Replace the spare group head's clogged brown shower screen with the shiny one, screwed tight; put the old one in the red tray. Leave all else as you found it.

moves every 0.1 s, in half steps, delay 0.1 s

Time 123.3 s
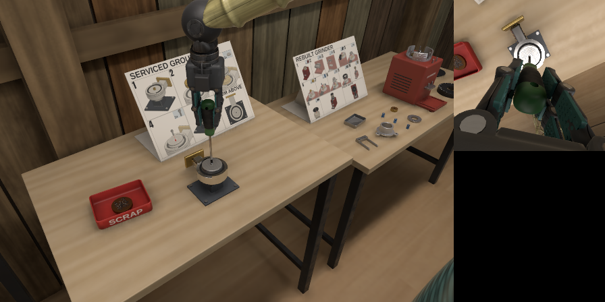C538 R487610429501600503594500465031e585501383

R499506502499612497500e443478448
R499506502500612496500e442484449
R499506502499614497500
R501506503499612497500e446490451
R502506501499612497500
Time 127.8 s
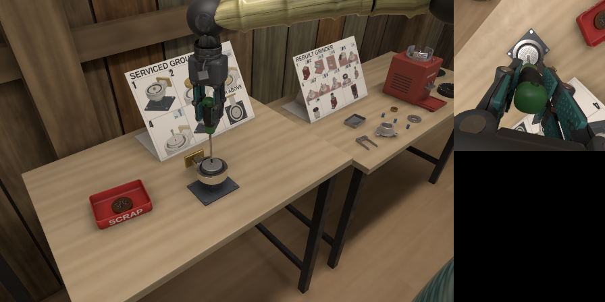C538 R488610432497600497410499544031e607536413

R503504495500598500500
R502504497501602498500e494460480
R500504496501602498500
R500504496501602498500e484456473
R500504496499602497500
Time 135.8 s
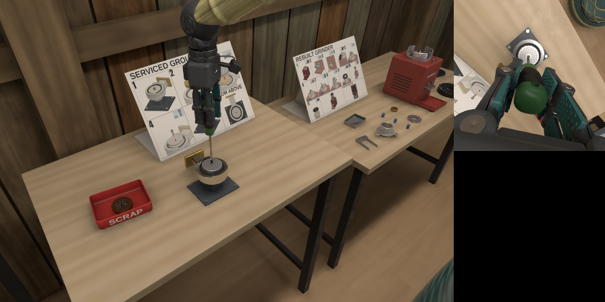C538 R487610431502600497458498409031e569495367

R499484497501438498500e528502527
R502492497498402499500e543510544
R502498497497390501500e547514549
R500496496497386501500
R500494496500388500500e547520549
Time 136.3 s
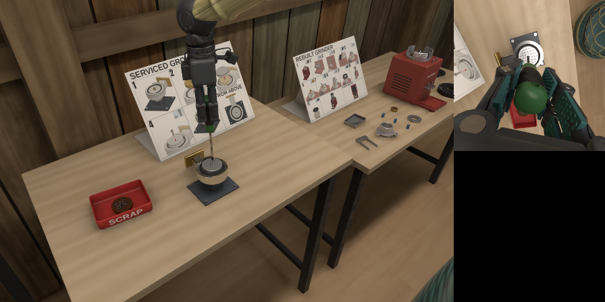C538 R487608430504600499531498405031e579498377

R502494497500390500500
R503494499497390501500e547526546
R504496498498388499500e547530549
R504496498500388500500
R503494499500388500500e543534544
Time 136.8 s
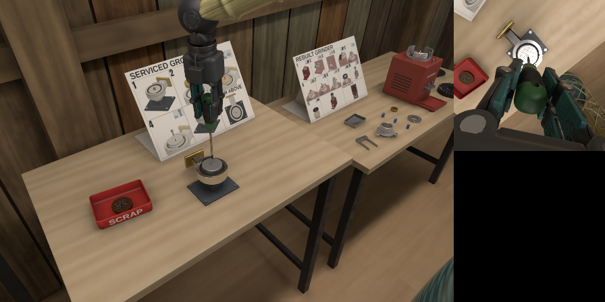C538 R487606430502600503598498482031e592505390

R503496499498388499500
R502496501498388499500e539542543
R502496501499392502500
R503496502499394502500e533542538
R502496501500396500500
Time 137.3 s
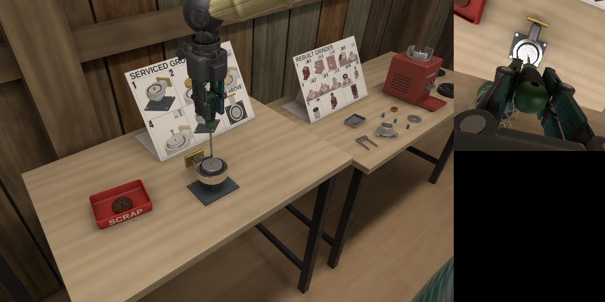C538 R488605430498600503563499577031e602516401

R501496503500398500500e520542532
R499496502500398500500
R499496502500398500500e513544527
R499496502500398500500
R498496503500398500500e507542523
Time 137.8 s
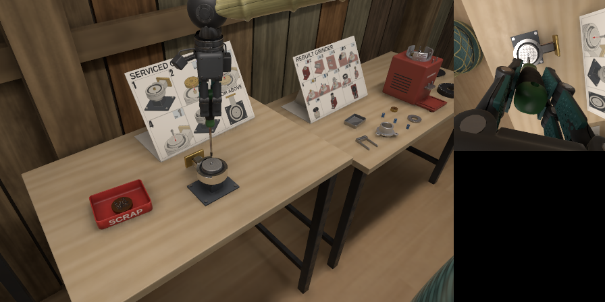C538 R488604431496600500470499595031e607527409

R496496502500398500500
R497496501500398500500e499536516
R497496501500418500500
R500498500500458500500
hold
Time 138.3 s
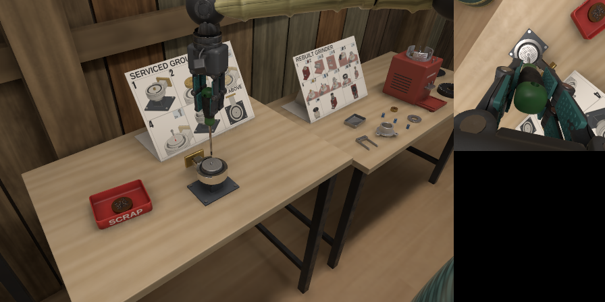C538 R488603432497600497408499540031e607535412

hold
hold
R499522502
R499542502e498524511
R500540500
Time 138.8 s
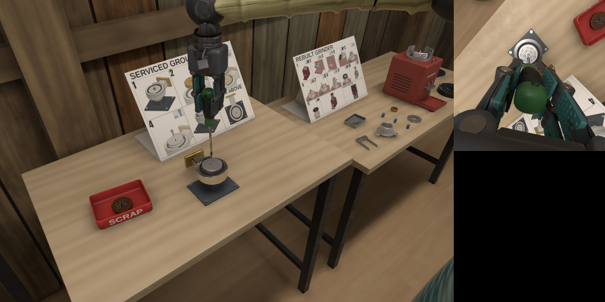C538 R488606432498600497408499538031e607538413

R500524500500506500500
R502510497500542500500
R502504497500582500500e502474489
R502504497500600500500
R501502498500604500500e495464482
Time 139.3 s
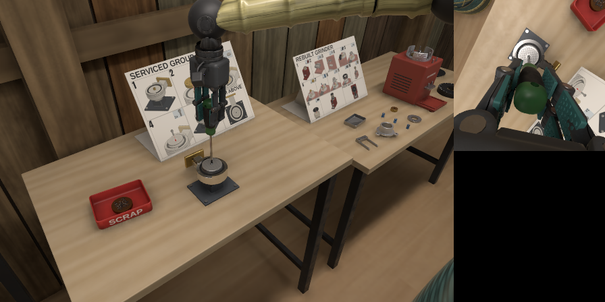C538 R488611431496600498431499573031e607533412

R500502496501602498500
R499502494501600498500e486458477
R499502494501602498500
R499502497501602498500e479458473
R499502497501602498500
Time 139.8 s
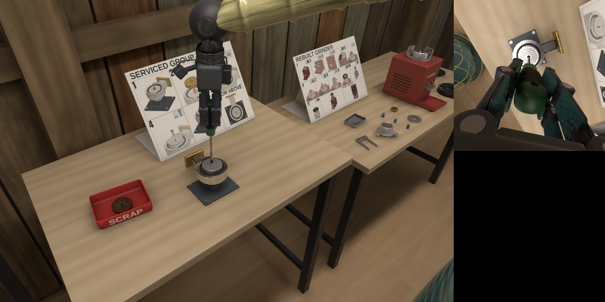C538 R488611430496600502523499597031e604522405

R498502496501604498500e469458466
R497502498501606498500
R497502498499608497500e459458460
R497502498499608497500
R496502500501608498500e454462457
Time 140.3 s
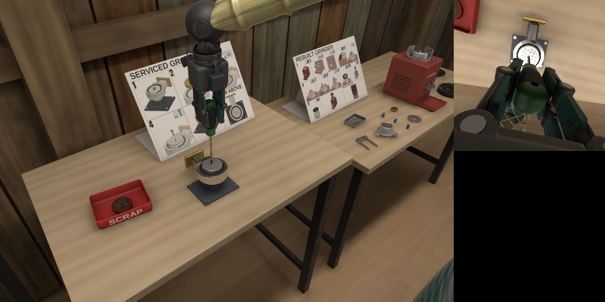C538 R488611430499600503595500531031e595510395

R496502500502610497500e453468458
R494502501502612497500
R497502501501612498500e450468452
R497502501501614498500
R498502503499612497500e449478453
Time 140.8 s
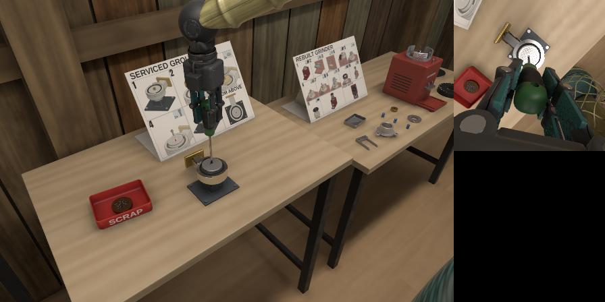C538 R487611430502600501573499431031e583501383

R498502503499612497500e452482456
R499502502502610497500
R501502503502610497500e450484452
R501500503501604498500
R502492501501564498500
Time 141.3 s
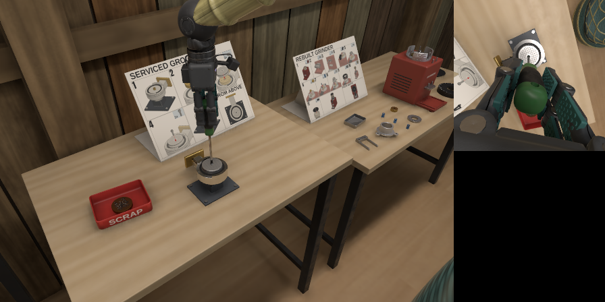C538 R486611431502600497474498403031e572497371

R501484498501512498500
R499484497501454498500e518502516
R499492494501410498500e536512540
R501496498498392499500e544516547
R500494496498386499500
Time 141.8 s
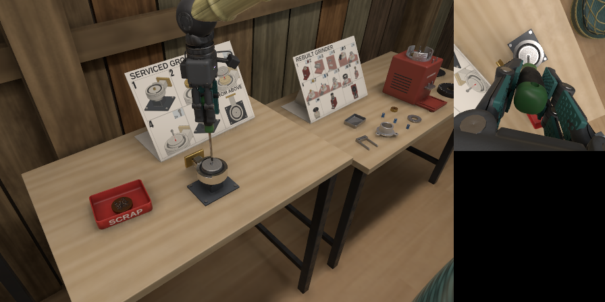C538 R486608430504600499503499400031e577498375

R502494494498388499500e547518546
R502494494499390502500
R503496499499390502500e548526547
R506496499498388499500
R504496498498388499500e545532545
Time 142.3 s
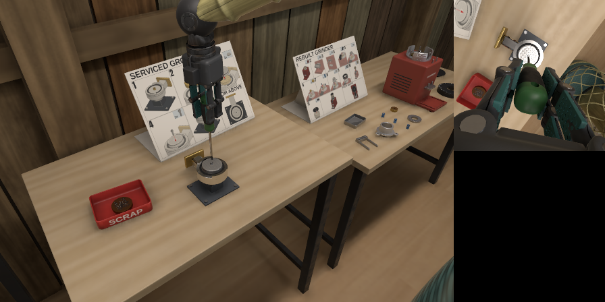C538 R487607430503600503589499455031e589504388

R501494498500388500500e546536548
R504496500500392500500
R506496502498392499500e538538541
R504494500498392499500
R502496501499394502500e533542538
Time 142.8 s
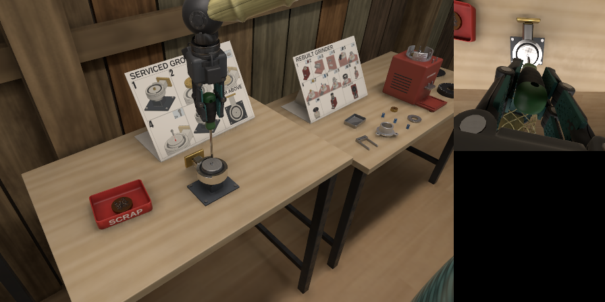C538 R488606430499600504582498557031e601514399

R501496503500396500500e529546537
R502496504500398500500
R500496504500398500500e518542528
R499496502500396500500
R499496502500398500500e511542524
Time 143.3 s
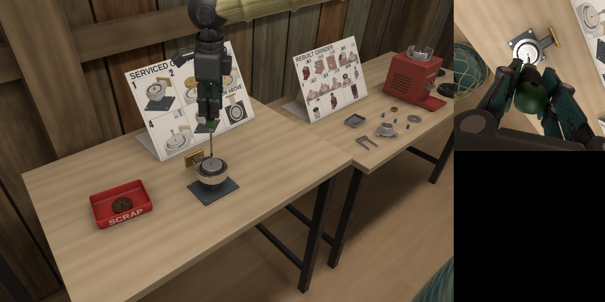C538 R488605431496600501496499600031e607525408

R498496503500400500500
R498496503498398499500e502542520
R496494502498398499500
R496498502500406500500e498534515
R497498501500442500500
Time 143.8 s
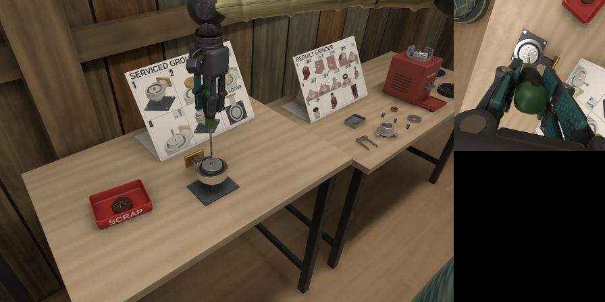C538 R488603432497600497415499553031e607536413

R498500499500482500500
R499498497
hold
hold
R500500500500498500500
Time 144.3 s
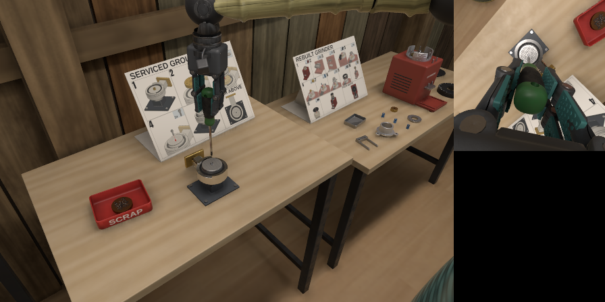C538 R488603432498600497408499538031e607537413

R498512499
R497532498502500501500
R497542501
R500534500e500518507
R501518498500524500500e499504502
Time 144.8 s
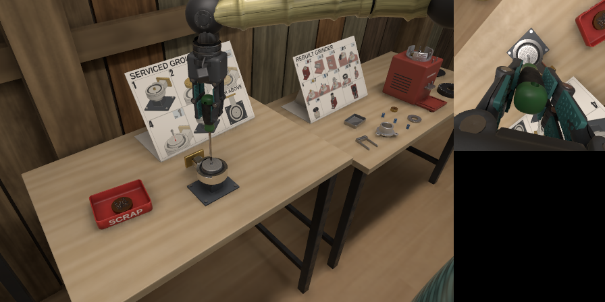C538 R487610432498600497407499538031e607540414

R501508498500564500500e500482493
R501506498500590500500e500472488
R499506497501598498500e495468485
R499506497501602498500
R499506497500602500500e491462480
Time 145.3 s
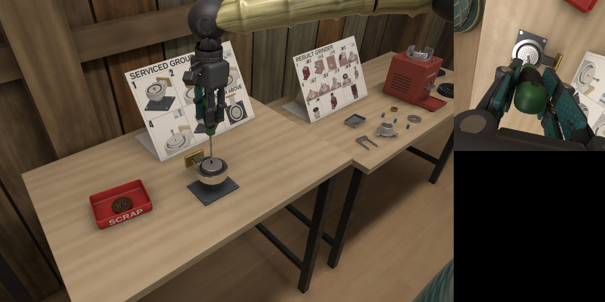C538 R488611431497600499453499588031e606532411

R500506496503602499500
R500506496503602499500e484460476
R499506497500604500500
R498506499500606500500e475460472
R497506498499608497500
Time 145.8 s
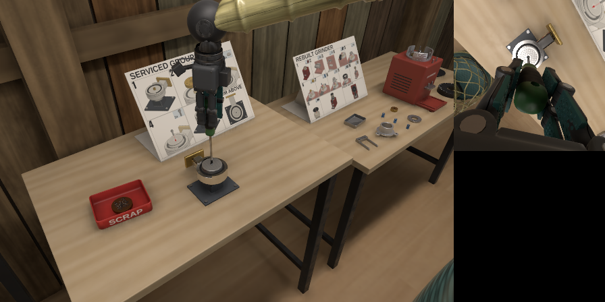C538 R488611430497600502548500588031e602521404

R495506497501608498500e465460466
R495506497501610498500
R497506498500612500500e462460462
R496506500500612500500
R496506500501612498500e457466459
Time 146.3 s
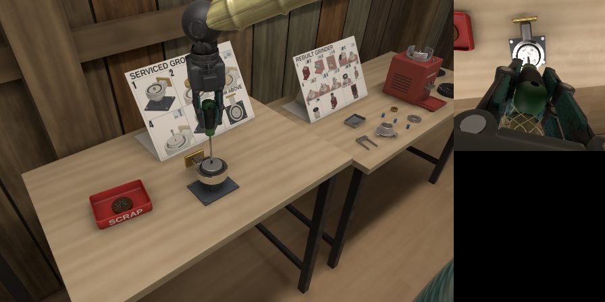C538 R487611430501600503600499504031e593510394

R496506500501614498500
R497506501501614498500e455470455
R498506503501614498500
R499506502501580498500
R500506500501536498500
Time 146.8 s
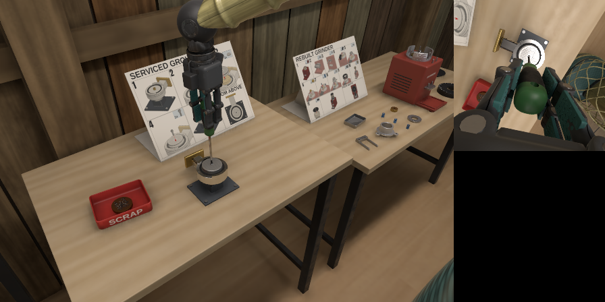C538 R486611430503600500557498418031e582502383

R500506500500512500500
hold
R502504501500506500507
R504490505501504498500e504498500
R506468513501502498500e510494499
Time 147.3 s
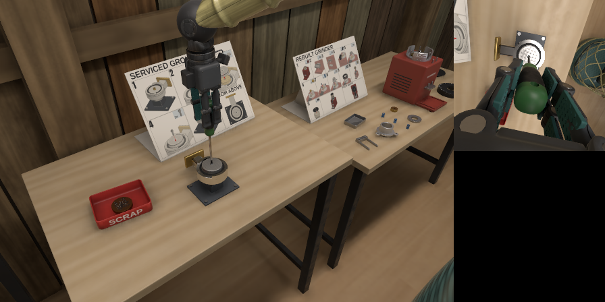C538 R486611430504600500550499414031e583502383

R523458546503492495500e516498505
R547464582507482493500e519508519
R559488606508476491500e520520529
R560496614509476489500e518524531
R563502611510476488500e518526531
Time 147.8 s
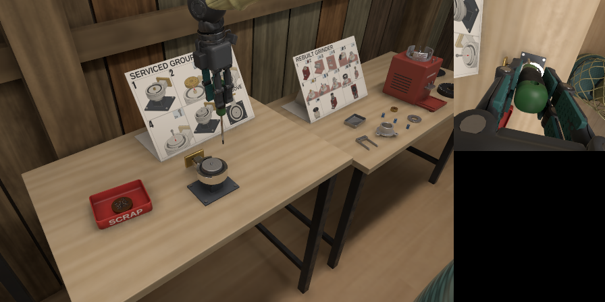C538 R497604450509599506561499421031e588505388

R566508606512474489500e517526530
R567522604512474489500e518530531
R567536604514474490500e520532532
R566550598514474490500e520534532
R564556593513476491500e522536533
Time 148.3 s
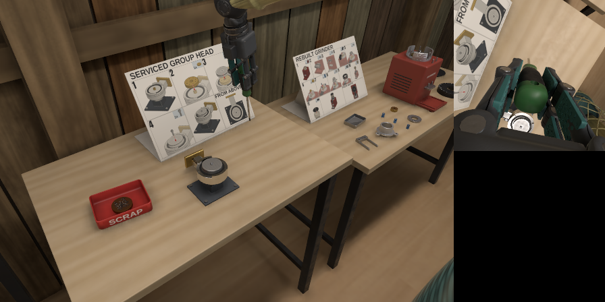C538 R515610480516597519578499438031e594514397

R562560589513476494500e522538533
R561560586513476494500e526538530
R552558568510480495500e519536526
R536556544508486495500e510530521
R518552521
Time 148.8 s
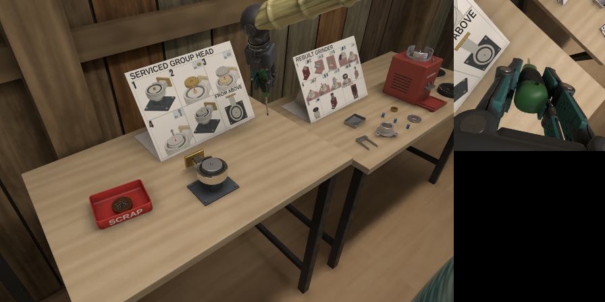C538 R531627502516594531589499455031e599525406

R504548505503498499500
R491540485496498502500
R482534460487498506500
R477530450482500510500
R477532450479500510500e521522516
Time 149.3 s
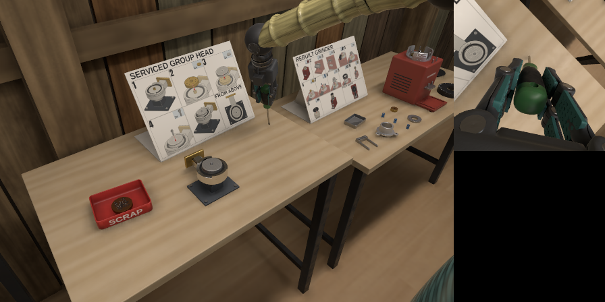C538 R530638498514595527590500457031e600528408

R478538456479500510500e520530520
R481544459479500510500e518534521
R481546462480500509500e514536519
R483544468482500510500
R487546473482500510500
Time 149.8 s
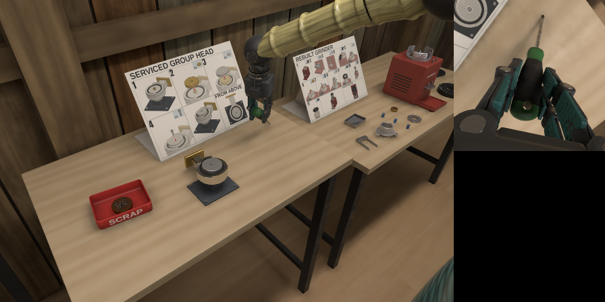C538 R525649487505599510590500457031e604537413

R489546476483500508500
R491546480488500504500
R492544483
R492542486e497524508
R495538490
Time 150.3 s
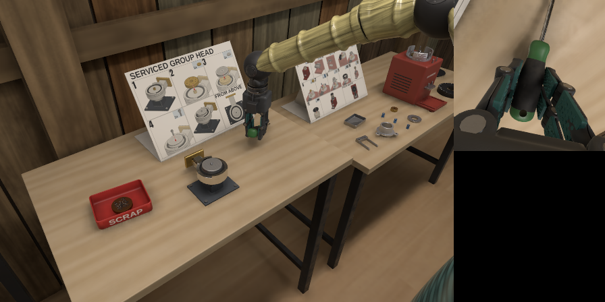C538 R522662481501600500590499457031e603545416

R497536493499500502500
R498530496
R498518496
R499506497499500502519
hold
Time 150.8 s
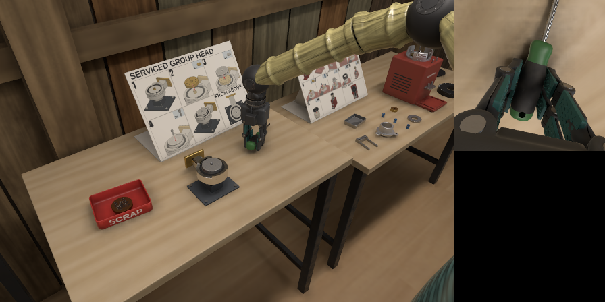C538 R521669480500600500590500457031e602549417

hold
hold
hold
hold
R500480500
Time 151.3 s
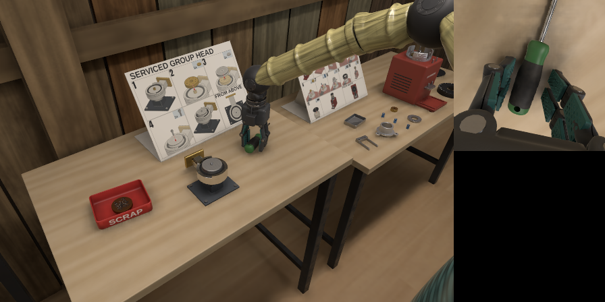C538 R521669480500600500590500457050e603549417

R500458500
R498436499
R499424497e515460488
R501414498e517458487
R502410501e514456485
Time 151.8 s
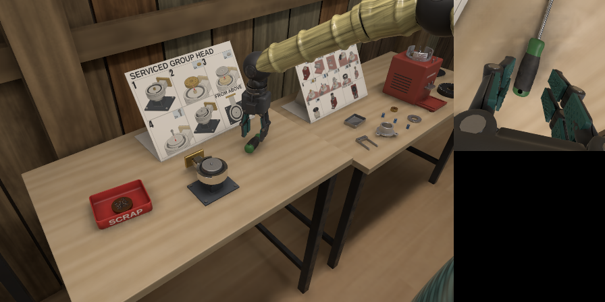C538 R521654480500600500590500457050e606539414

R500424500e510464488
R498448499e505476492
R499474502e500488496
Re498498499
R500500500
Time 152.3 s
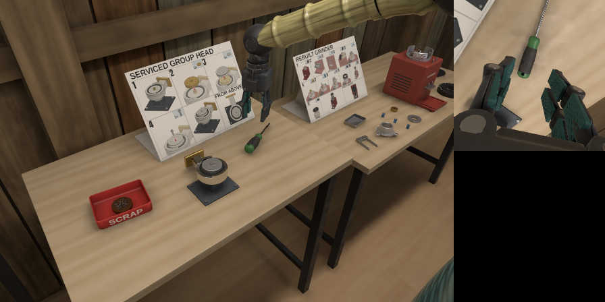C538 R521639480500600500590500457050e607533411

hold
hold
hold
hold
hold
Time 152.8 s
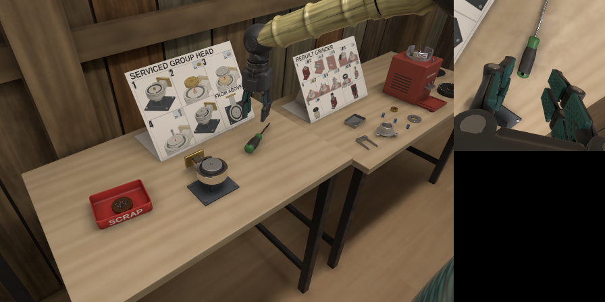C538 R521639480500600500590500457050e607533411

hold
hold
hold
hold
hold
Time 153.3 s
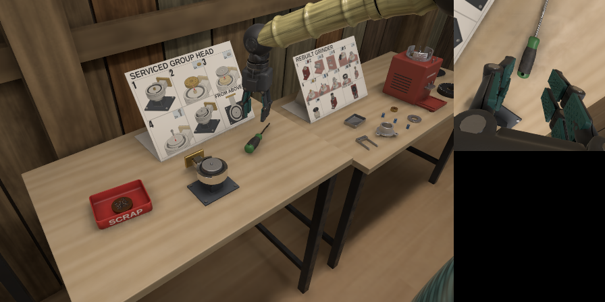C538 R521640480500600500590500457050e607533411

done
